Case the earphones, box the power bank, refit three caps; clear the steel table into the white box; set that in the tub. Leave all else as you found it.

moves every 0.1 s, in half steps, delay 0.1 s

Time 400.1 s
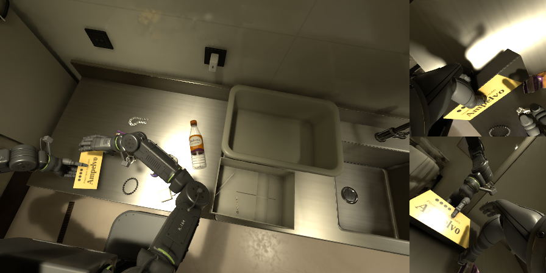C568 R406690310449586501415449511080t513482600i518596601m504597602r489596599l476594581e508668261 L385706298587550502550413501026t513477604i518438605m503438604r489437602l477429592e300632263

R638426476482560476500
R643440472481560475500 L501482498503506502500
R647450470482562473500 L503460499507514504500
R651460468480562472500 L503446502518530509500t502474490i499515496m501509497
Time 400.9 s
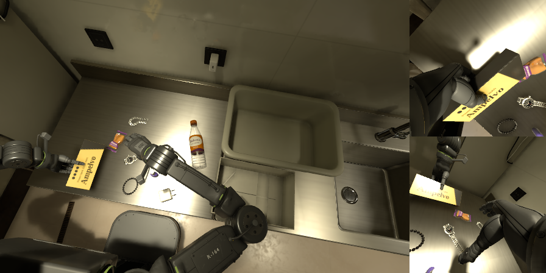C568 R453674302480598508433481572080t513482600i518596601m504596602r489596599l476594581e540644237 L386697298581558487553420473026t514476604i517437605m503438604r489438601l477429592e300630263

R649492467482560473500 L503458514540572519500
R631498469483552475500 L502458516540572519500t499475490
R606500474487542480500 L503458517543572519500e505482511
R569502483490528486500 L503460517543572519500e504482512
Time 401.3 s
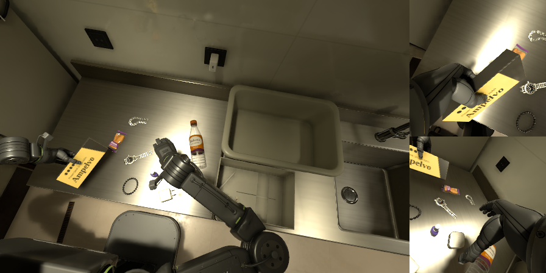C568 R474673298494600503454494589080t513482600i518596601m504596602r489596599l476594581e544638227 L386691300567569473545433441026t514476604i517437605m503438604r490438601l477429592e301628265

R537502491 L503460517543572519500e506480506
L502462518540572519500
L502462518540572519500
L502464518540572519500
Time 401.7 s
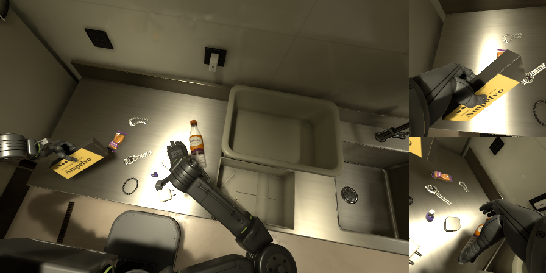C568 R483673296500600500465500594080t513482600i518596601m504596602r489596599l476594581e546636222 L385686303547582468522454414026t513476604i517437605m503438604r490438601l477429592e301625266

L502464518543572519500
L502464518543572519500
L502464518543572519500
L502464518542572520500i501516496
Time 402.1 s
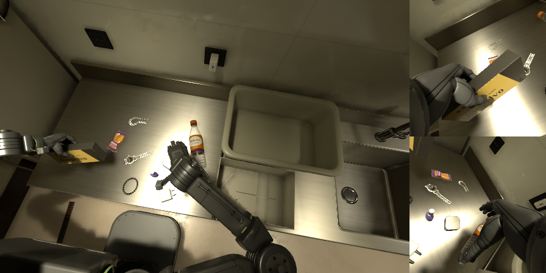C568 R483673296500600499465501594080t513482600i518596601m504596602r489596599l476594581e546636222 L385680307522594475483479404026t513476604i517437605m503438604r490438601l477429592e301624266

L501466517540572519500
L501470517538568518500e496488492
L500472514535562516500r500504499
L501480510526544512500i499515496
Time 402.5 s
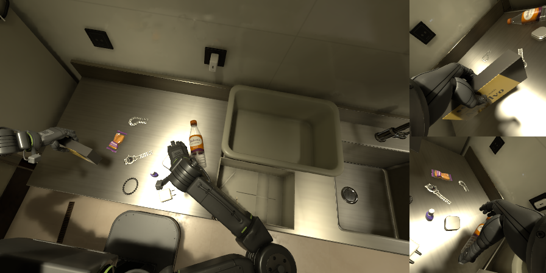C568 R483673296500600499465501594080t513482600i518596601m504596602r489596599l476594581e546636222 L385675311505600491448495414026t513477604i518438605m503438604r490438601l477429592e301622265

hold
L499494502r500504500
hold
hold
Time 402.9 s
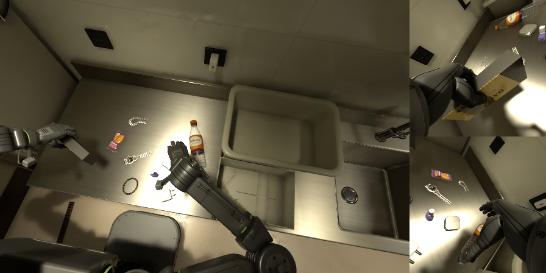C568 R483673296500600499465501594080t513482600i518596601m504596602r489596599l476594581e546636222 L385673312500600500437500423026t513477604i518438605m503438604r490438601l477429592e301622265

Lt500475490r500504499
Lr500505499
hold
hold
